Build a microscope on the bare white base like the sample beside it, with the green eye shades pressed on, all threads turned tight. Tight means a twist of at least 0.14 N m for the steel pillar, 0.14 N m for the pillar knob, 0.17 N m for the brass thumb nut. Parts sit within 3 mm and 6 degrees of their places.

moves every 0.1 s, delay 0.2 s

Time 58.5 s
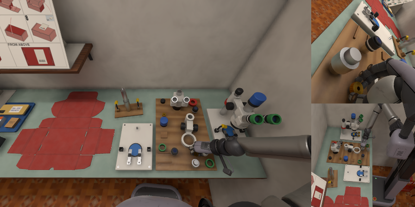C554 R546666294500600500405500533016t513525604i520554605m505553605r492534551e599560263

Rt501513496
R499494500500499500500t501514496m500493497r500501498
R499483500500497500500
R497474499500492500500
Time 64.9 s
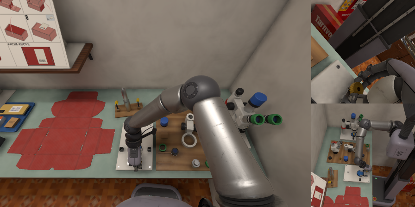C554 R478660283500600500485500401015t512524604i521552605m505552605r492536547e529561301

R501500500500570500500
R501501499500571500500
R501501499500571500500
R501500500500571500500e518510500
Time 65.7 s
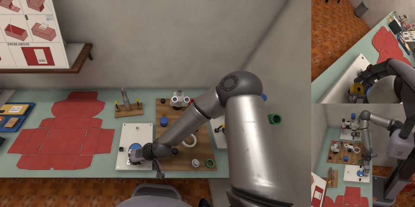C554 R478660283499600500401499510015t512525604i520552605m505553605r492536547e545559301

R500500499500446500500t500496500i500502500m500503500
R501500499500442500500t500496500i500504500m500504500
R501499500500442499500t500496500i500504500m500504500r500499504
R501499500500442499500t500498500i500504500e476503502
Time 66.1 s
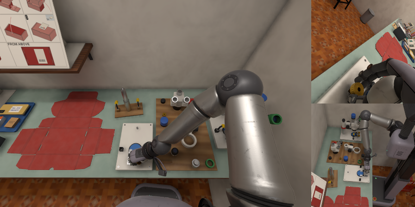C554 R478660283499600500403499474021t512521604i520555605m505556605r492536547e543557301

R500499499500442499500t500506500i500496500m500495500r500498508
R500499499500442500500i500496500m500495500
R500499499500442500500i500495500m500495500
R500499499500443499500t500501500i499495500m500499500
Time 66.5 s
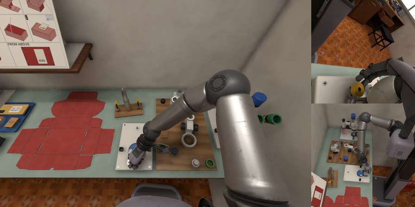C554 R478660283500600500442500419022t512521605i520556605m505556605r492534553e534559302

R500498499500450499500
R499499499500484499500t499500499i500495500
R499499499500524499500t500506499i500499500m500497499
R500499499500554500500t500512497i499496498m500494498r500500498
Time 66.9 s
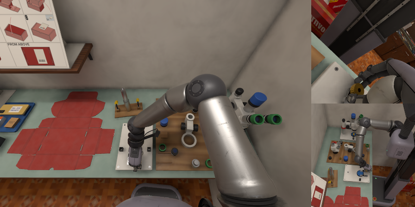C554 R478660283500600500501500400018t513522605i520552606m505555606r492534556e524562301

R501499499500566500500t501517495i498495497m500493497
R500499499500569500500t502513497i499495498m500495498r500500497
R500499499500570500500t503513497m500494498
R500499499500570501500t503514496i499494498m500493497r500500498
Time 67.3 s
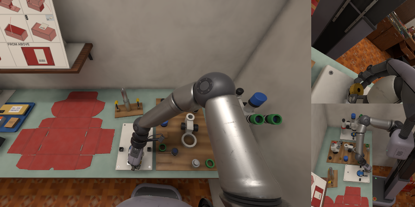C554 R478660283500600501447501415016t511524604i520552605m505553605r492534554e536558301

R500499499500570501500t503516495i499493498r500500498
R500499499500570500500t503517495m500492497r500500498e517507501
R501499499500563500500t502513497i499494499m500494498
R501499499500528499500t501504499i499498499m500498499r500500501
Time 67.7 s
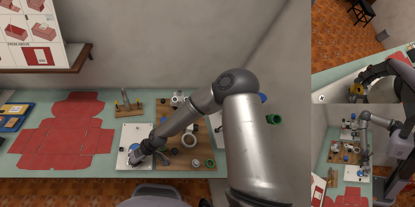C554 R478660283500600500402500482015t512524605i520552605m505553605r492534551e543557301

R501499499500487499500t500499500i500501500m500501500
R500499499500458500500t500497500i500502499m500501499
R500499499500445500500t500496500i500503500m500502500
R501499499500442500500t500495500i500504500m500504500
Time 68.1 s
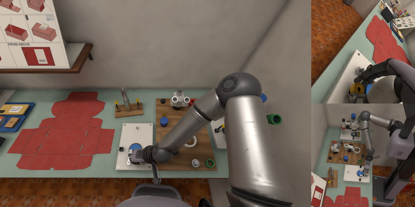C554 R478660283500600500400500507018t512524605i521554605m506555606r492534552e545558301

R501500500500442500500i500504500r500500502
R501500501500442499500t500498500
R500500500500442499500t500507500i499495500m500495500r500500503
R500499500500442499500t500507500i499496500e468511502
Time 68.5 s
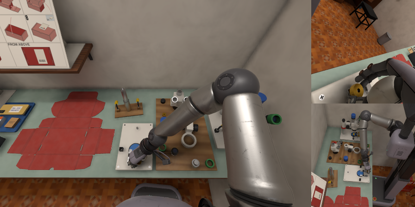C554 R478660283500600500418500443027t512519605i521558605m506559606r492534553e540558302

R500499499499442499500t500507500i500495500m500494500
R500500499499442499500t500501500i500495500m500499500
R500500499499446500500
R499500499500462500500i500495500
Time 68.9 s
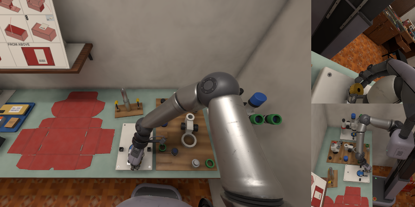C554 R478660283500600500473500404018t513523605i520553605m506555606r492534555e529561302

R499499499500480500500t499507498i500499499m500496498
Rt500514496i499497498m499494497r500500498
Rt500519494i498494497m499492497
Ri498492497r500500497
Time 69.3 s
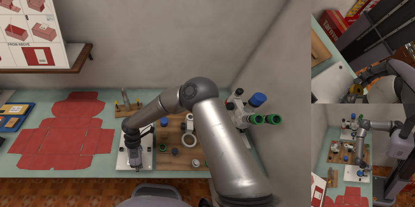C554 R478660283500600500514500401017t514523605i521551606m506554605r492534555e523563301

hold
R499499498500512500500m500492497r500500498
R499499498500534500500i499493498r500500498
R499499498500554500500r500500498
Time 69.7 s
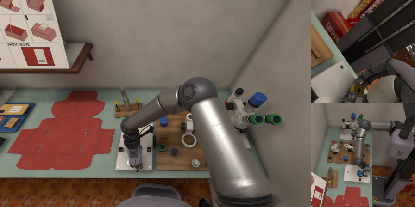C554 R478660283500600500514500401015t515525605i520551605m505553605r492534552e523563301

R499499499500566500500e540486501
R499499499500570500500r500500498
R499499499500570500500t499516495i499494498m500493497r500500498
R499499500500570500500t500517495m500492497
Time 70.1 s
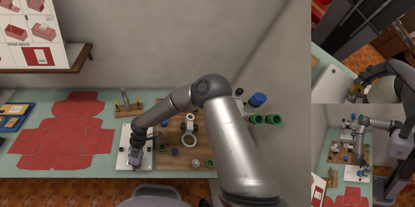C554 R478660283500600500456500410014t514525605i520550605m505553605r492534550e535559302

R499499500500570500500r500501498
R499499501500570500500
R499499501501570500500e511512502
R501499501501547500500t501509498i499497499m500495499
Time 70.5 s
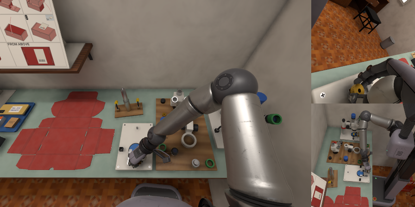C554 R478660282500600499404500472015t512525605i520550605m505554605r492535548e543557301

R501499501501507499500t501500500i500501500m500499500r500499501
R501499501501470500500t500498500i500501500m500501500
R500500501501450500500t500496500i500502500m500502499
R501500501500443500500t499496500i500503500m500503499
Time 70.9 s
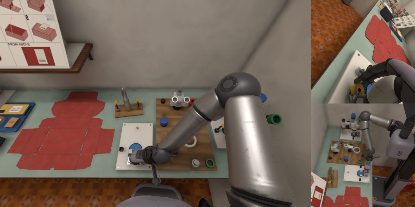C554 R478660283500600500401500514017t513524605i520552605m505555606r492535548e544558301

R501500501500442499500t500495500i500506500m500505500r500500502
R501499501500442499500t500497500m500503500r500500504
R501500500500442499500i500504500r500499505e478509503
R500500500500442500500t500508500i500495500m500494500r500500506
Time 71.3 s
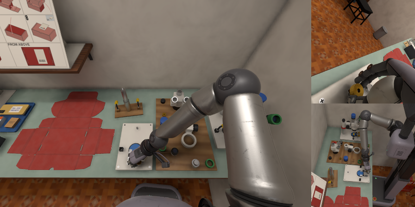C554 R478660283500600500413500451026t512519605i520556605m505559606r492534549e541557301

R500499500500442500500i500495500m500494500
R500499499499442499500i500495500m500494500
R500499499500442499500t500501499i500495500m500494499e459508497
R500500499500465499500i500495500m500499499
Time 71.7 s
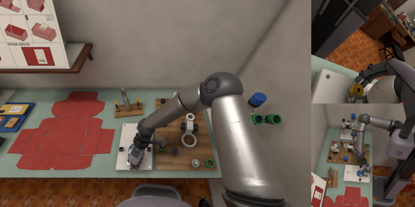C554 R478660283500600501464500407018t513524605i520554605m505555606r492534555e531561302

R499500499500505500500t499501499i500494500
R500500499500541500500t499505499i499498499m500498499
R500500499500561500500t499512497i499497498m500495498r500500498
R500500500500568500500t501512497
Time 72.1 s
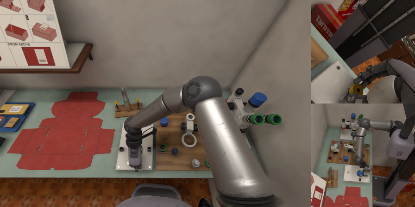C554 R479660283500600500491500400018t514522605i521550606m505554605r492534556e529562302

R499499500500570500500t502513497i499496499m500493498r500500497
R499499500500570500500t502513497i499495499
R499499500500570500500t502514496i498494498m499491497r500500498
R499499500500570501500t502516495i498493497r500500498e514501499
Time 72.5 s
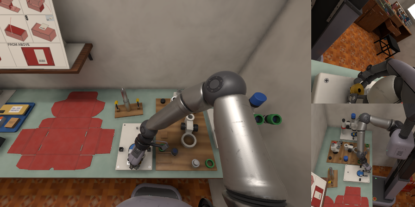C554 R478660283501600500423501436015t513524604i520551605m506554605r492534553e540557301

R500500501501570500500m499490496r500500498
R501499501501547500500t501509498i500497499m500495498r500500499
R501499501501507499500t499500500i501500500m501500500r500500501
R501499501501470500500t500498500i500501500m501501500
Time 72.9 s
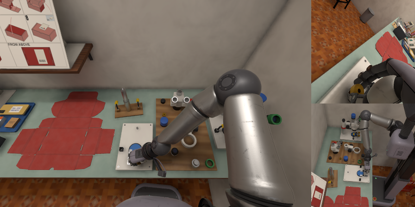C554 R478660282500600499401500512015t513525605i520550605m505554605r492534551e543559302

R501499501500450500500t500496500i500502500m500502500
R501499501500443500500t500496500i500504500m500504500
R501499500500442500500t499495500i500507500m500505500r500500501
R501500500500442500500t500498500m500503500r500500502e484506502
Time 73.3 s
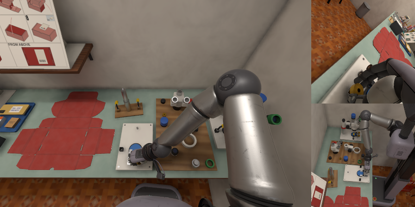C554 R478660283500600500401500483020t513522605i521553605m506556606r492534552e543557301

R501500500500442500500t500499500i499504500r500500503
R500499500500442500500t500508500i499495500m500494499
R499499500500442499500t500507500i500495500
R500500499500442499500t500507500i500495500m500494500
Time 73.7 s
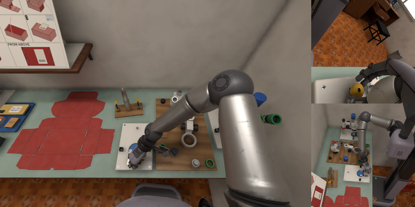C554 R478660283500600500435500424028t513519605i520559605m506560606r492534554e536559302

R500500499500442499500t500501500i500495500
R500500499499453499500i500495500m500501500
R499500499499471499500t499500499i500495500m500501499
Rt499506499i500499500m500497499
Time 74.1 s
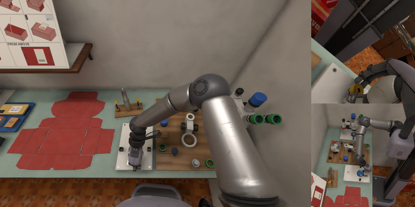C554 R478660283500600500489500401018t514523605i520553605m506555606r492534555e527562301

Rt499512497i499497499m499494499r500500499
Rt500518495i498494498m499491498r500500497
Ri499494497
R499500499501504500500t499518494i499493497m500492496
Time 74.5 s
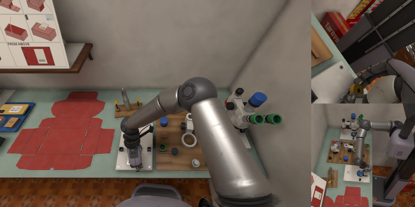C554 R478660283501600500515499401016t515524605i520551606m505554606r492534555e522563301

R499500498501523500500r500500498
R499499498501545500500r500500498
R499499498500561501500m500492497r500500498
R499499499500568501500
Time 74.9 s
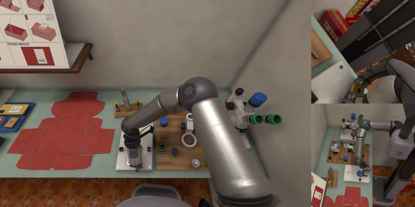C554 R479660283501600500502500400014t515525605i520550605m505553605r492534552e526562301

R499499499500570500500r500500498
R499499499500570500500
R499499500500570500500
R499499501500570501500r500501498
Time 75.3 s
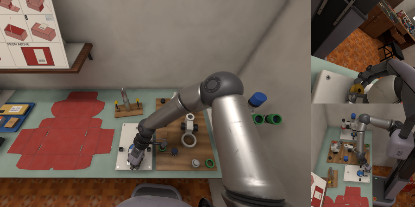C554 R478660283501600500430501428014t513525605i520550605m506554605r492534549e539558301

R499499501500569500500e510504500
R500499501501562500500t501513496i499496499m499493497
R501499501501527499500t501504499i500499500m500497499r500499501
R501499501501488500500t500499500i500501500m500501500
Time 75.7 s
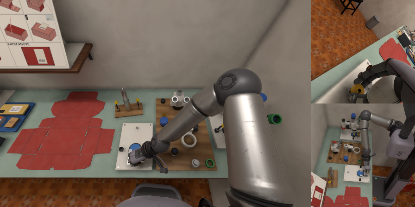C554 R478660282500600499400500502014t512525605i520550605m506554606r492535547e544558301

R501499501501458500500t500497500i500501500m500501500
R501499501500446500500t500496500i500503500m500503500
R501499501500442499500t499496500i500504500m500504500
R500499501500442499500t500496500i500506500m500504500r500500503
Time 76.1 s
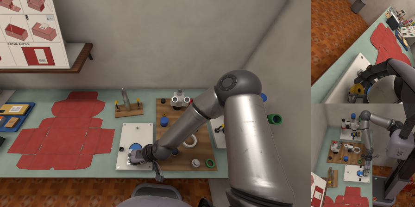C554 R478660283500600500400500491019t513523605i520552605m506556606r492534548e543557301

R501500500500442500500t500498500m500502500r500499505e482509503
R501500500500442500500t500507500i499495500m500494499r500500507
R500500500500442500500i499495500
R500499500500442499500i500494500
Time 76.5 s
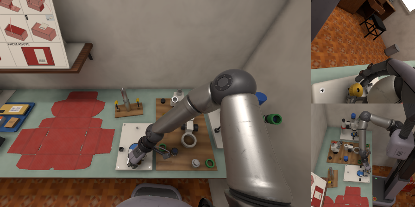C554 R478660283500600500429500430027t513519605i520558605m506560606r492533552e538559302

R500500499500442499500t500501500i500494500m500499500
R500500499499449499500t500507498i500497499m500498499r500500499
R500500499499484499500t500513496i499495498m500495498r500500497
R500500499500524500500t501519493i498494497m499493497
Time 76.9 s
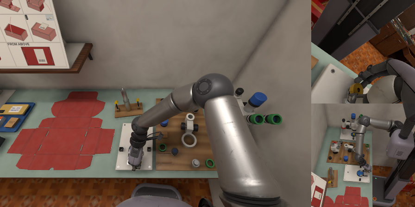C554 R478660283500600501489501401018t513523605i520552606m506555605r492534556e527562302

R500500498500554500500t500518494
R500499498500566500500i499492498m499493498r500500498
R499499498500570500500r500500498
R499499499500570500500r500500498
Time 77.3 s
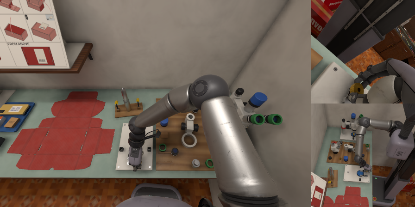C554 R478660283500600500465500406015t513525604i520552605m505554605r492534553e534561302

R499499499500570500500
R499499500500570500500r500500498
R499500500500570500500e507504500
R500500500501563500500t502513496i499495498m500494498
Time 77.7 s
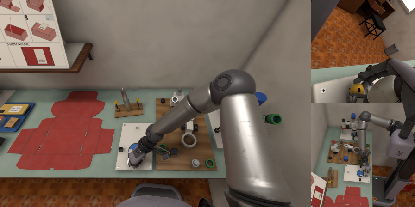C554 R478660283500600500408500462015t512525604i521551605m505554605r492534551e542556301

R501499500501528500500t501505499i499498499m500498499r500500501
R501498500501488500500t500499500i500501500m500501500
R500499501500458500500t500497500i500502500m500501500
R500499501500445499500t500496500i500503500m500503500
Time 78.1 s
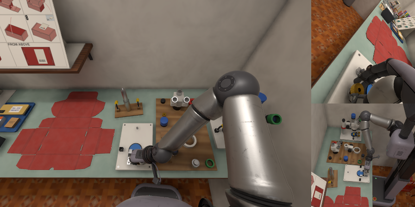C554 R478660283500600500402500520016t511525604i521552605m505555606r492534550e543559302

R501499500500442499500t500496500i500504500m500504500
R501499500501442500500t500496500i500506500r500500502
R501500500500442500500t501498500r500500503e484509503
R501500500500442500500t501507500i499494500m501495500r500500504
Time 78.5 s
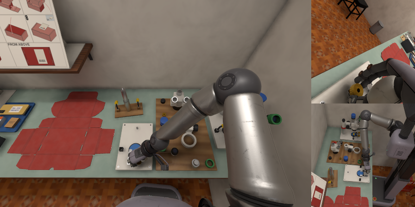C554 R478660283500600500409500458024t512520605i521556606m505559606r492534551e542557301

R500499500499442499500t501507500i499494500r500500503
R499499499499442499500i499494500m500494500
R499500499500443499500t500501500i500493500m500499500
R500501499500446500500t499505499i500497499m500498499
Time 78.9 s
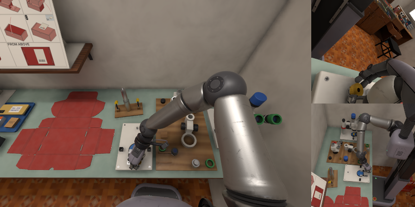C554 R478660283500600500456500410018t513524605i520554606m505556606r492534555e533561302

R499501499500461499500t499511497i499495498m500495498r500500498
Rt499518494i499494497m500493497
R499500499r500500497
Ri499493498m500492497
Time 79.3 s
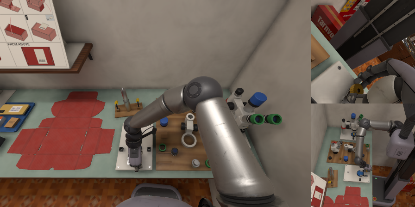C554 R478660283500600500512500401016t514524605i520551605m505554605r492534554e523564301

Rr500500498
Rr500500498
R499500498500513500500r500500498
R499500498500534500500
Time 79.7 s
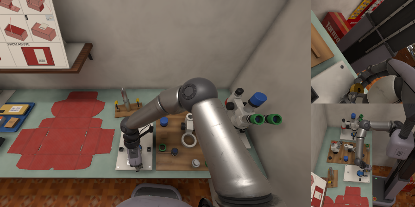C554 R478660283501600500515500401014t514525604i520551605m506554605r492534551e523564301

R500500498500554501500t498516495m499492497r500500498
R499500498500566501500
R499500498500570500500
R498499499500571500500t500516495r500501498
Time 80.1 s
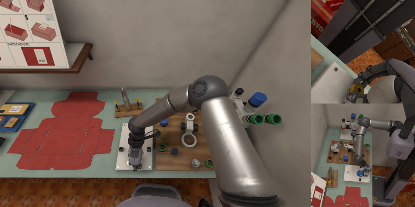C554 R478660283500600500466500406014t513525604i520550605m505554605r492534549e532562302

R498499499500570500500
R498500500500570500500
R499500501500570500500
R499500501500570500500t501517495r499501500e503508501
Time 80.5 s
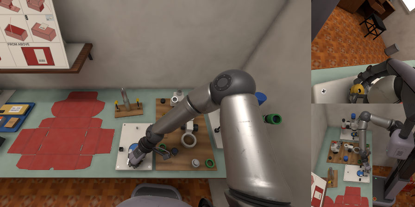C554 R478660282501600500412500452014t512525605i520550605m505554605r492535547e540558301

R500499502501547500500t501508498i499497499m500496499r500501500
R501499502501507500500t501500500i500501500m500499500r500499500
R501499502501471500500t500498500i500501500m500501500r501499500
R501499501501450500500t500497500i500502500m500502499
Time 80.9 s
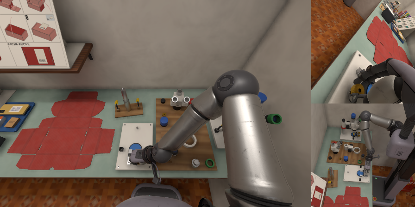C554 R478660283500600499402500518016t512525605i520551605m505555606r492536547e543558302

R501499501501443500500t499496500i500503500m500504500
R501499501500441500500t500495500i500507500m500505500r500500502
R501500501500441499500t500497500m500503500r499499504
R501500500500442499500m500501500r499499505e481512504
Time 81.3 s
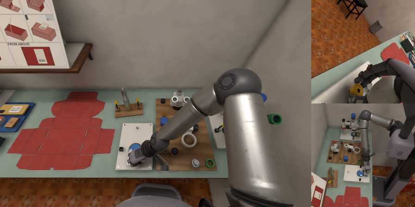C554 R478659283500600500409500458024t512520605i520555605m505559606r492535547e542557301

R500500500500442499500t501508500i500494500m500494500r500499507
R500499499500442500500t501507500i500494500r500500505
R500500500500442500500t500507500i500494500m500494500
R500500499500442499500t500501500i499494500m500494500
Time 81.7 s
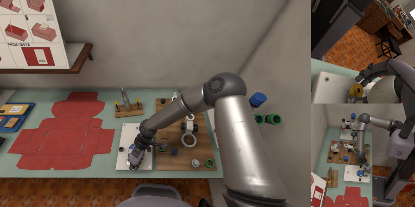C554 R478660283500600500456500410020t513523605i520554606m505556606r492533555e535562302

R500501499500465499500i500494499m500499499
R499500499500505499500t499506498i499498499m500497498
R500500499500541500500t499514496i499497498m500496498r500500498
R500500500500561500500t500520494i498495498m500493498
